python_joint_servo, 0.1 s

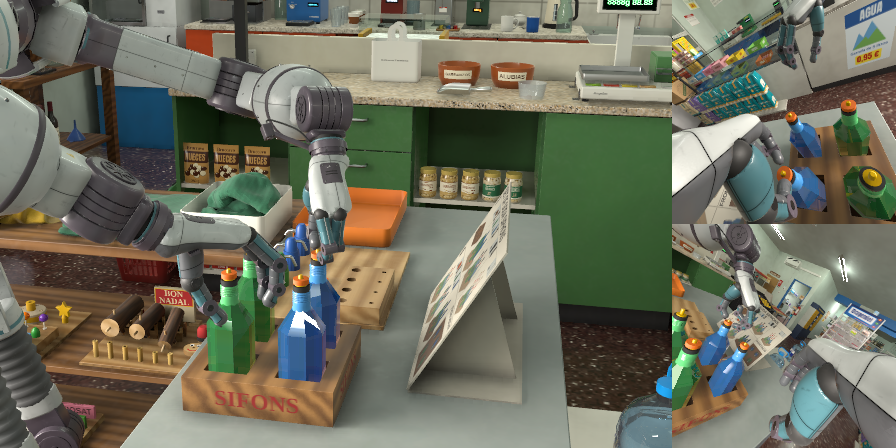R joints 41 105 -64 129 2 -9 83, 481 -446 255, 30 10 -95, 89 32 32, 49, tips 22 23 153, 30 93 154, 6 93 154. L joints 78 19 -78 95 74 -66 -5, 603 -165 217, -7 11 -99, -22 97 12, 14, tips 24 -34 134, 26 -82 136, 9 -54 85. Torso joints 554. Camera 538 -1571 743, 6 95 -32, 100 -6 1
right.servo_j([0.720, 1.831, -1.115, 2.250, 0.043, -0.164, 1.449])
right.gripper.move(0.049)
right.move_thumb(0.022, 0.023, 0.153)
right.move_index(0.030, 0.093, 0.154)
right.move_middle(0.006, 0.093, 0.154)
left.servo_j([1.364, 0.338, -1.363, 1.658, 1.296, -1.151, -0.084])
left.gripper.move(0.014)
left.move_thumb(0.024, -0.034, 0.134)
left.move_index(0.026, -0.082, 0.136)
left.move_middle(0.009, -0.054, 0.085)
torso.move(0.554)

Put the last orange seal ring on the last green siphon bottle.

right.gripper.move(0.050)
left.gripper.move(0.020)
left.move_thumb(0.024, -0.029, 0.134)
left.move_index(0.025, -0.086, 0.136)
left.move_middle(0.009, -0.054, 0.091)
